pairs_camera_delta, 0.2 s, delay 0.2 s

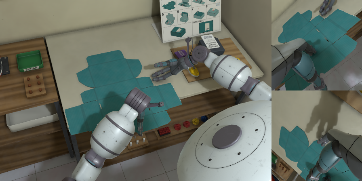R 108 -102 1463, -96 24 -10, -1 36 93, 119, tips 21 -14 152, 30 130 154, 6 130 155. L 4 151 1322, 0 81 59, 22 57 -79, 119, tips 21 14 152, 30 -130 154, 6 -130 154. Base. Camera 1995, 7 -60 -80

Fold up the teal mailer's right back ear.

R: position x=+8 y=-2 z=+3 rotation rx=+0.0 ry=+0.0 rz=-0.1 thumb thumb_x=+0 thumb_y=+0 thumb_z=+0 index index_x=+0 index_y=+0 index_z=+0 middle middle_x=+0 middle_y=+0 middle_z=+0 | L: position x=+10 y=+8 z=+10 thumb thumb_x=+0 thumb_y=+0 thumb_z=+0 middle middle_x=+0 middle_y=+0 middle_z=+0 | base forward=+0 left=+0 turn_left=+0.0
